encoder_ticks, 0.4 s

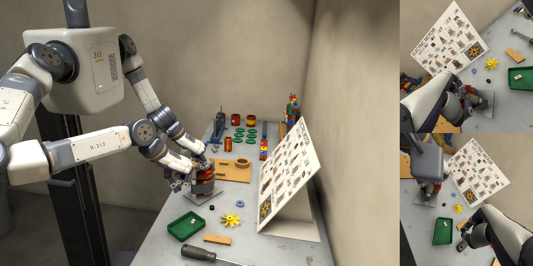R joints 34 64 -57 127 43 -57 32, 441 -202 178, -2 -1 -100, 86 50 -2, 0, tips 13 38 123, 19 48 125, 7 44 68, -10 41 61, -21 40 55. L joints 22 7 -58 110 -13 -103 60, 438 -11 132, -1 7 -100, -99 -12 0, 4, tips 18 -32 107, 18 -60 108, 7 -44 64, -9 -42 57, -22 -40 52. Torso joints 903. Base. Camera 668 -846 644, -22 89 -39, 97 24 -1
2438,2773,1404,3494,2542,1399,2412,0,13,38,123,19,48,125,7,44,68,-10,41,61,-21,40,55,2298,2125,1385,3300,1903,880,2725,4,18,-32,107,18,-60,108,7,-44,64,-9,-42,57,-22,-40,52,903,0,0,2048

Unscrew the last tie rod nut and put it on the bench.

2437,2771,1403,3491,2539,1400,2411,0,14,42,122,19,51,125,7,44,68,-10,41,61,-21,40,55,2346,2252,1371,3352,2122,1087,2490,5,18,-33,106,18,-62,108,6,-43,73,-10,-40,65,-21,-39,58,905,0,0,2048
